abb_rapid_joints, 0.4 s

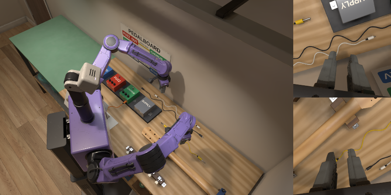R joints 137 17 36 96 -22 -70 63, 513 -119 1073, 0 0 -100, 0 100 0, 23. L joints 135 45 40 101 -37 -85 62, 513 262 1073, 0 0 -100, 0 100 0, 23. Torso joints 822. Base. Camera 192 -609 2214, 14 58 -80, 97 -25 -1
T_ROB_R: MoveAbsJ [137.0,16.6,36.5,96.2,-21.9,-70.4,63.1], vmax, fine, tool0;
T_ROB_R: g_MoveTo 22.6;
T_ROB_L: MoveAbsJ [134.5,44.8,39.8,100.5,-37.3,-84.6,61.9], vmax, fine, tool0;
T_ROB_L: g_MoveTo 22.7;
Set_torso [822.2];
Set_base [0.0,0.0,0.0];

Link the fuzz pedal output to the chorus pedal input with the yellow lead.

T_ROB_R: MoveAbsJ [132.4,12.7,32.2,89.4,-19.8,-67.1,70.8], vmax, fine, tool0;
T_ROB_L: MoveAbsJ [134.5,36.7,34.8,102.2,-37.0,-73.9,87.9], vmax, fine, tool0;
